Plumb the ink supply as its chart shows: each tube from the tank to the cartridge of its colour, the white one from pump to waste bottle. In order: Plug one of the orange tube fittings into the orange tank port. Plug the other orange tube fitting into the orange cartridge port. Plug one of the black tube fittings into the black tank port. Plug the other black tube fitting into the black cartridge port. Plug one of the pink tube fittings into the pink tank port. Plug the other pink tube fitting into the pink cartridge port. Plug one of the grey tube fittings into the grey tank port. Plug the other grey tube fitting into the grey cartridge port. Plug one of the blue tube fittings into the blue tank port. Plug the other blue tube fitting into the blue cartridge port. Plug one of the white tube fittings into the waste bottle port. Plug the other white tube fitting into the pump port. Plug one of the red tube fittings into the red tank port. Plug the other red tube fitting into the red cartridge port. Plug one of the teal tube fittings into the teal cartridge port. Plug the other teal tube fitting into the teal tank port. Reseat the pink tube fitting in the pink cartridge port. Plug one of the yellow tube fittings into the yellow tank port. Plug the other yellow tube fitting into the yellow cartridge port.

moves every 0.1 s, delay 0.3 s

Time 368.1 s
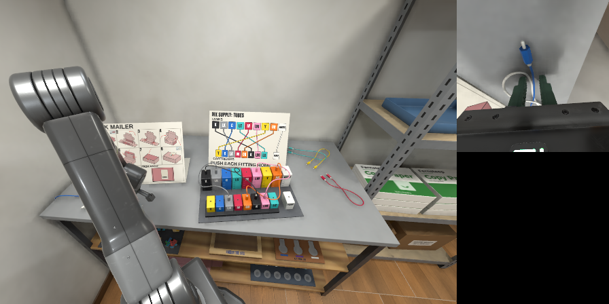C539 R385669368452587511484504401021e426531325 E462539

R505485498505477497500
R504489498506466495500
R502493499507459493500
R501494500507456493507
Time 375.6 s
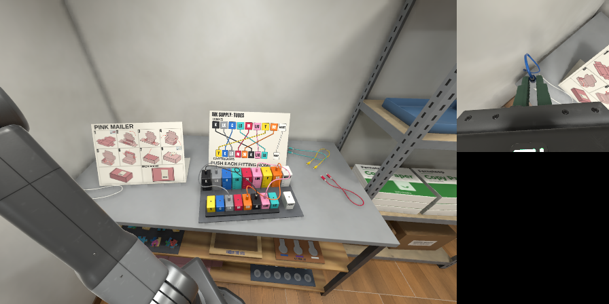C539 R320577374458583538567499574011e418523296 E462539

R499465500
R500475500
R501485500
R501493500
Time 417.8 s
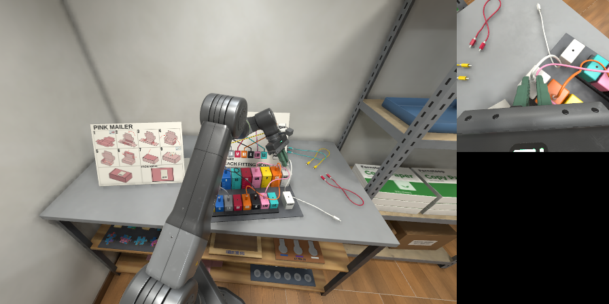C539 R566640398544581461432501427011e496553351 E462539

R499504499499501500500
R500506499
R500507499500500500500
R500509499
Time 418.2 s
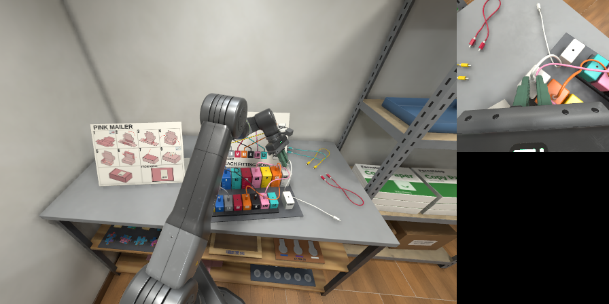C539 R566641398544581460432501427011e496553352 E462539

R500511499
R500511499
R500511499
hold
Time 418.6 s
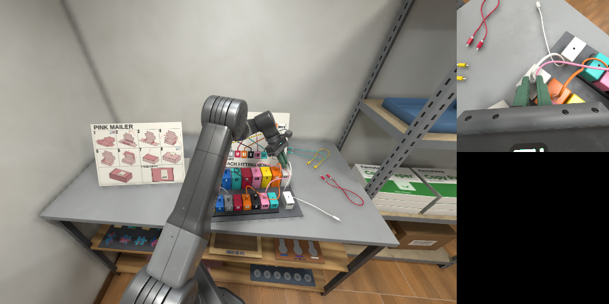C539 R566643398544580460432501427011e497554353 E462539

hold
R500503499
R500499499
R500498499
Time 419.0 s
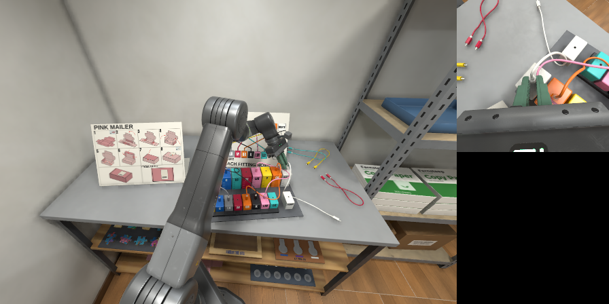C539 R567644398544580460432501427011e497555354 E462539

hold
hold
hold
R499498499500500500510
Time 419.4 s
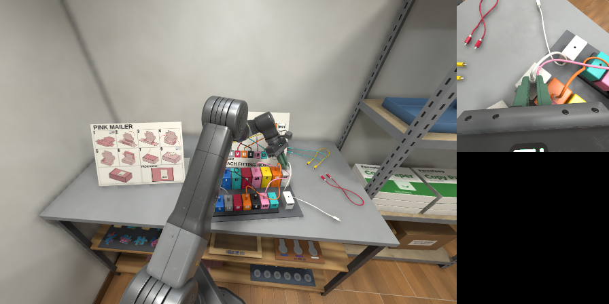C539 R566644398543581460432501427011e497555353 E462539

hold
hold
hold
hold
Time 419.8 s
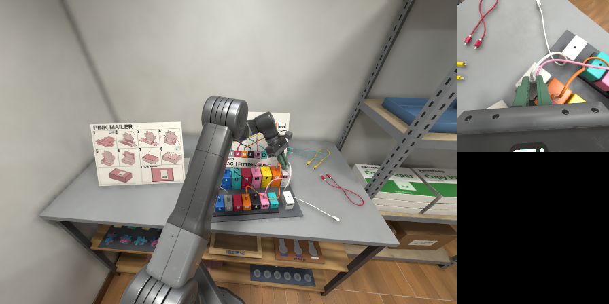C539 R566644398543581460432500427011e496555352 E462539

R498497501
R496491502500500500507
R494479503500497500500
R493466504500492501500
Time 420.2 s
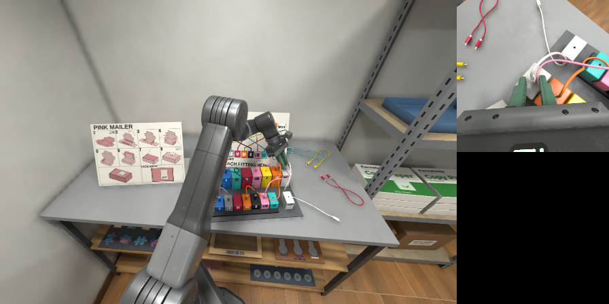C539 R566644398543581460432501427021e496555352 E462539

R495453502499485502500
R500442497497477503500
R505435491493470504500
R509434486490465504500
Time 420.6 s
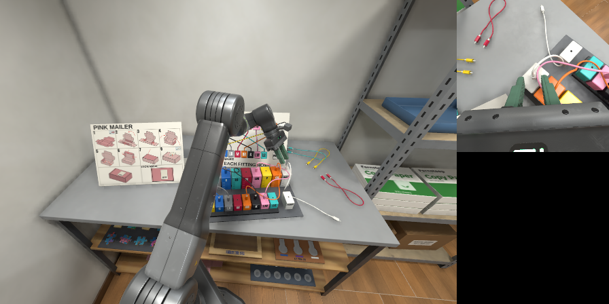C539 R564630400546581465441499419028e492547348 E462539

R516439479486462503500
R523446470482462502500
R531461460477462503500
R537476453472462504500
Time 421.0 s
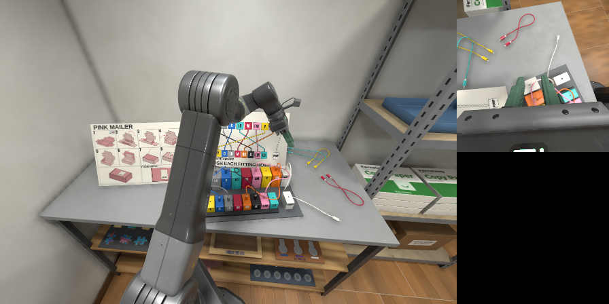C539 R567607396554581478480487403028e489535336 E462539

R539493450468463505500
R537508452465464506500
R531523458464464509500
R525535466464465511500
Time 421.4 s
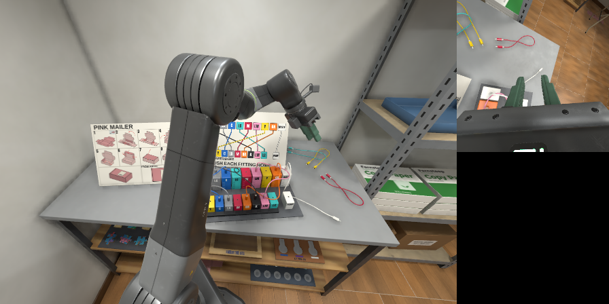C539 R580592379561577482534455418028e489525321 E462539

R518545475465466513500
R512551483466466514500
R508554488467465516500
R506557491467464517500
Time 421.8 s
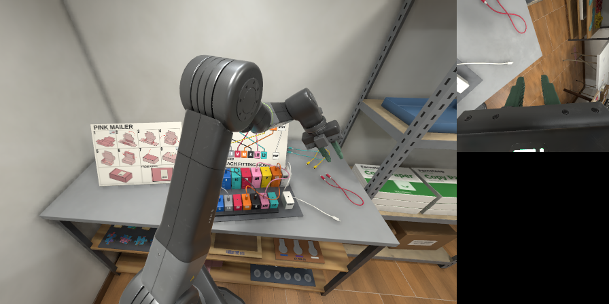C539 R594606361560576474575435486028e498527318 E462539

R505561492469465518500
R505563492471468518500
R505558492476474516500
R505550493482480513500
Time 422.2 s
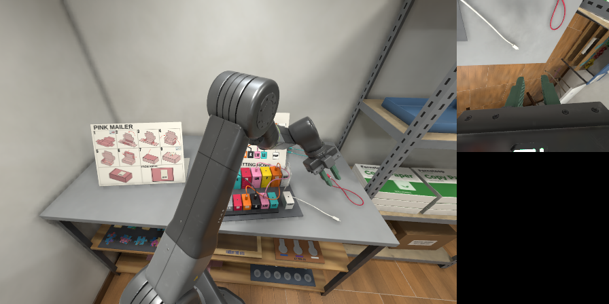C539 R597628357556576468580460546028e504533324 E462539

R504536494489487508500
R504523495495494504500
R502511497
R500504499500500500500
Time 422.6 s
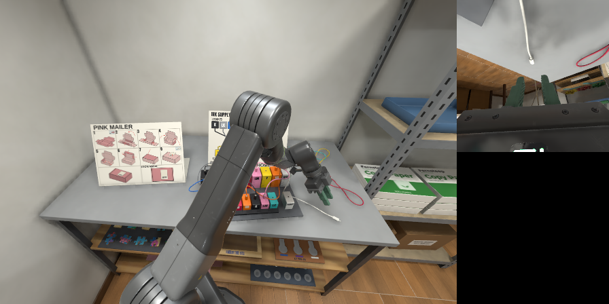C539 R599653354551577462561498579028e516547333 E462539

hold
hold
hold
hold
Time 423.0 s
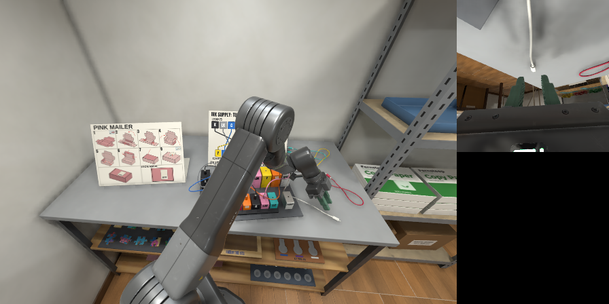C539 R600656353551577462560500580028e518549334 E462539

hold
hold
R499499500
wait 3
R501502498
R504506496
R509513492499499499500
R514519490499498498500
R515522488499499498500
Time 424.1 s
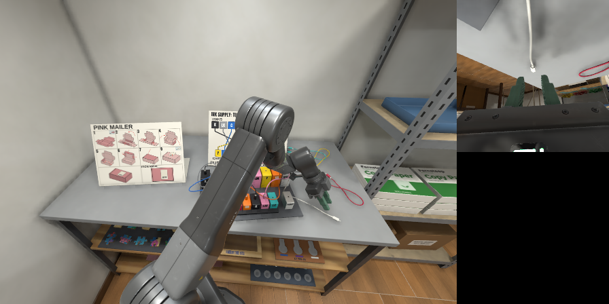C539 R600656353551577462560500580028e518549334 E462539

R515521489
R511515492500500499500
R506509494
R502504497
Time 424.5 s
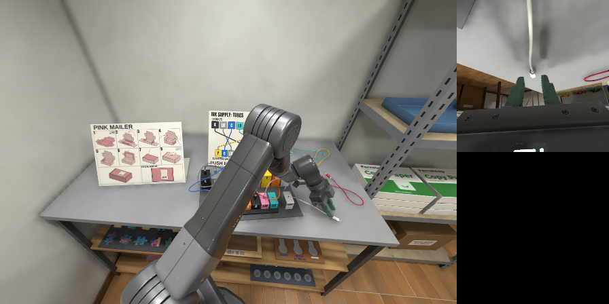C539 R606665349553575461559500581028e525556334 E462539

hold
hold
R499500500500500500472
hold
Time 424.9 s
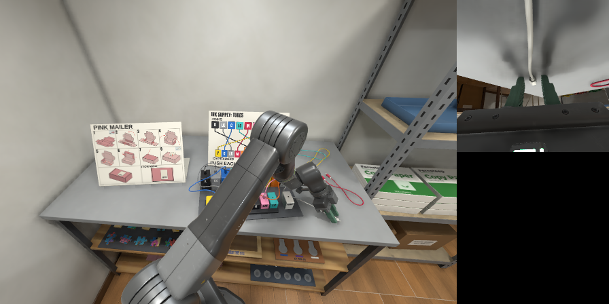C539 R609669347553575461559500581028e527558334 E462539

hold
hold
hold
hold
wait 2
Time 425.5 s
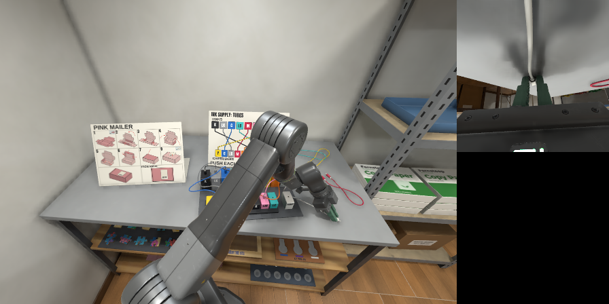C539 R609669347553575461559500581011e527558334 E462539

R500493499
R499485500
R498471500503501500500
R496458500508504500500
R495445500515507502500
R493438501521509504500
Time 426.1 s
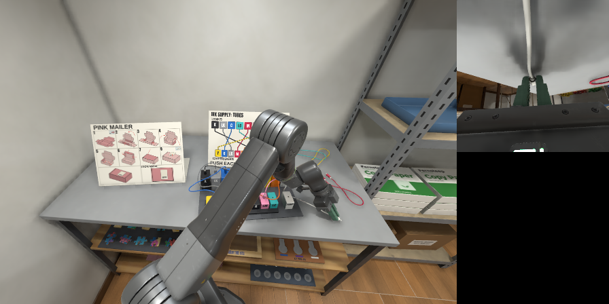C539 R609666347553575461559500581011e526556333 E462539

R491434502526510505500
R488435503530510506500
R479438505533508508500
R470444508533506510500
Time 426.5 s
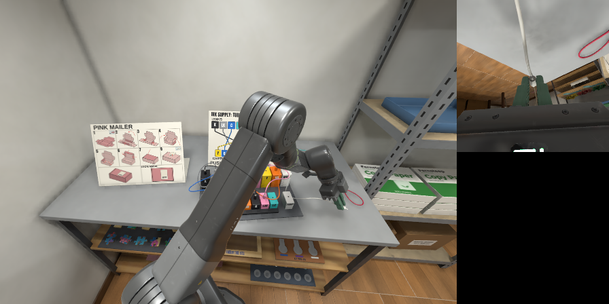C539 R607641347547585476567482572012e514536319 E462539

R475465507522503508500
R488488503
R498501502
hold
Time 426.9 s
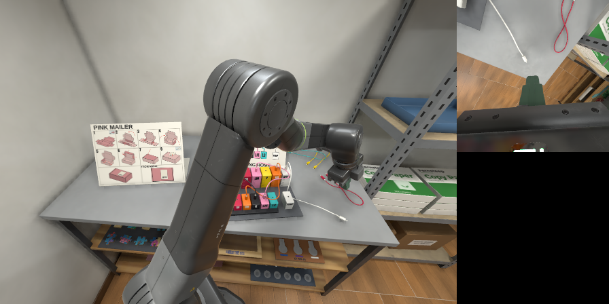C539 R598616350537592513577461551000e501522304 E462539

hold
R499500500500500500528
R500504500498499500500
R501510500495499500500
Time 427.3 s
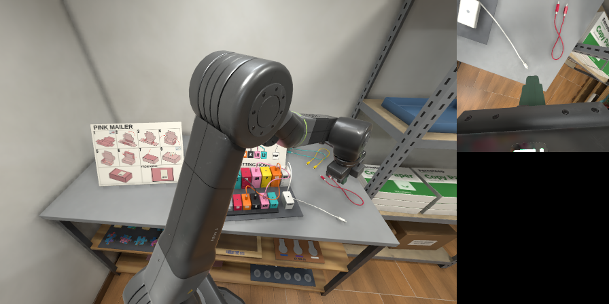C539 R596616351535592516578462550000e501522303 E462539

R503521501490497498500
R505530502485495497500
R507539503478492495500
R509543503473489493500
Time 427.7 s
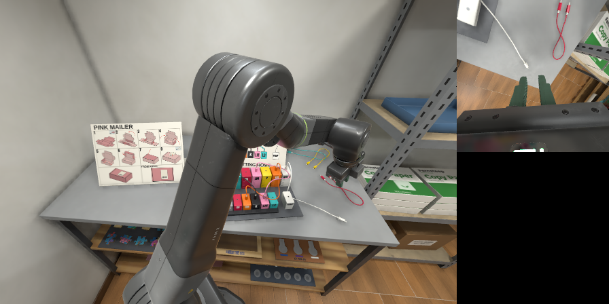C539 R597618351535593513578464551029e502523305 E462539

R509547502471487492500
R509546501472487492500
R508541501478489493500
R507534499485492495500
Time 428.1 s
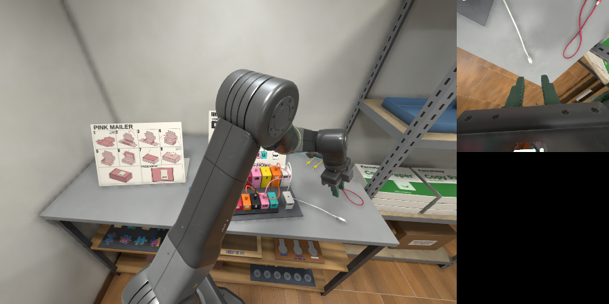C539 R600634352540591489569478569028e510532317 E462539

R505524498492496498500
R503515498
R502506498499500500500
hold
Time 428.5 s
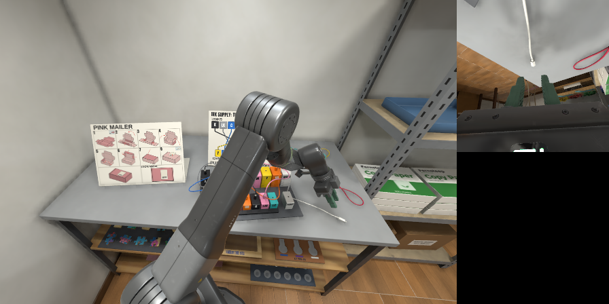C539 R604651352551580468556498583028e518545329 E462539

hold
hold
R501503499
R504507497500500499500
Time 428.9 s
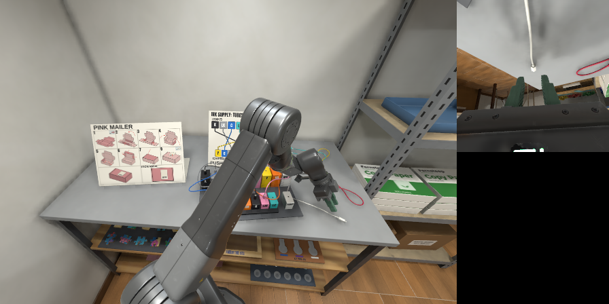C539 R605655351552578466555500584028e520549331 E462539

R509514494
R513519492500500498500
R516522490
R515521491
R511516493
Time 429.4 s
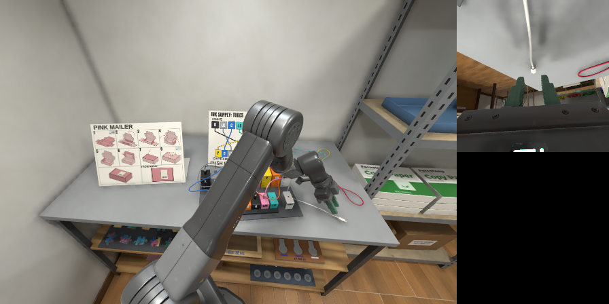C539 R608659350552578466555500584028e522551331 E462539

R505510495
R502504497
R500500499
hold
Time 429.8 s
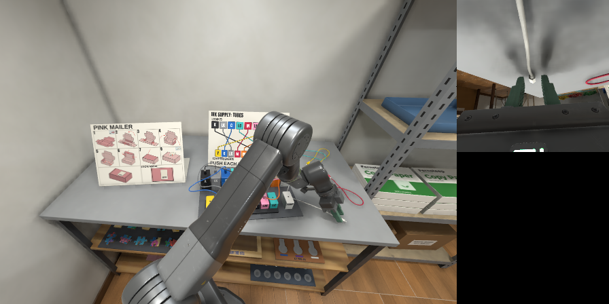C539 R614668346553577465555500584028e529558332 E462539

R499499500500500499472
hold
hold
hold
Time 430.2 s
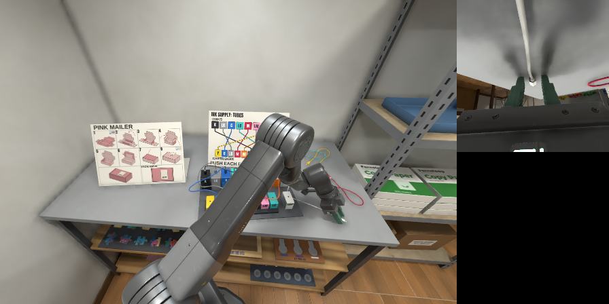C539 R614669346553577466555500584028e529558332 E462539

hold
hold
hold
hold
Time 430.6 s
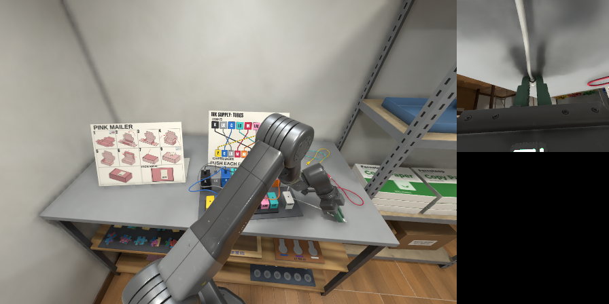C539 R614669346554577466555499584010e529558332 E462539

R499494499
R499486499
R498474500502502500500
R497464501506503501500
R495452501512505501500
R493443500517508502500
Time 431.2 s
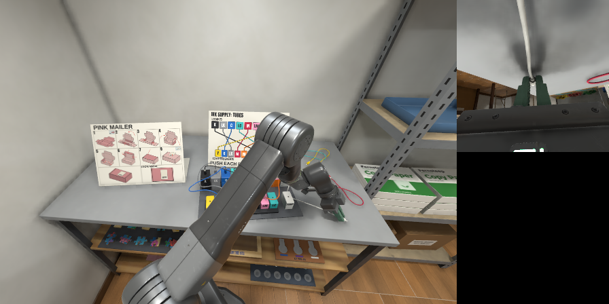C539 R614666346554577466555499584010e528556331 E462539

R491438501522509503500
R489438502526509505500
R483440504528509506500
R475443506530508508500
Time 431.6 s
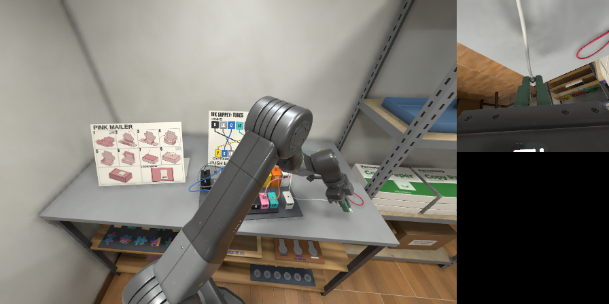C539 R612644346550584477563484576010e518539320 E462539

R462452510530505510500
R451464513529503512500
R443480515528502515500
R439493515527501517500
